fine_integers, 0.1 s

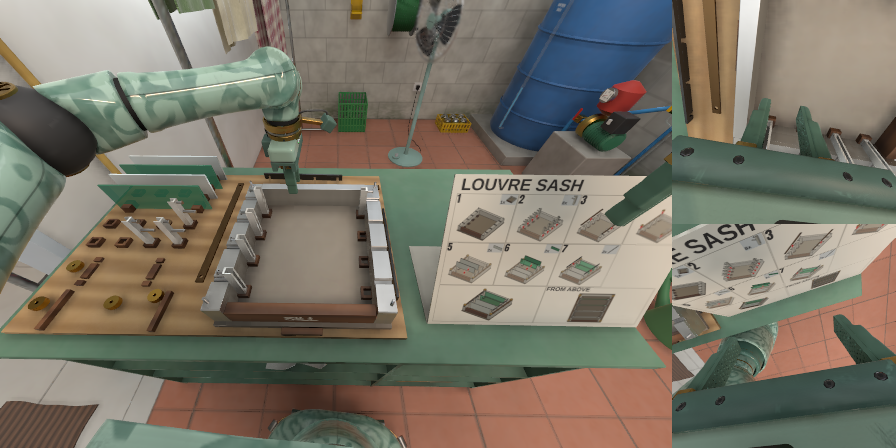R 401 -364 1058, -1 -1 -100, -1 -100 1, 110. L 595 143 909, 1 0 -100, -100 -8 -1, 32. Base. Head 5 50. Camera 197 7 1246, 64 6 -77, 9 -100 0
40146,-36356,105815,31365,-107,-109,11000,59502,14293,90932,-23044,21245,-63,3161,0,0,0,943,8709

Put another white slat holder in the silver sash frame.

40152,-36365,105811,31350,-109,-109,11000,58568,20615,90872,-23057,21272,68,3161,16,-20,4,943,8709
